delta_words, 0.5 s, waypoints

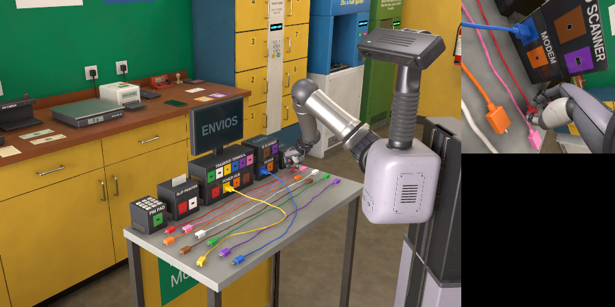R 252 742 1744, 18 96 22, -78 0 62, 10, tips 12 28 105, 20 48 105, 5 52 106, -8 34 52. Base. Camera 1617, 0 36 93, 100 1 0

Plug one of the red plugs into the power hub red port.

R right 1 up 28 close 10t502520492i498491496m500490496r500500496 B500500500
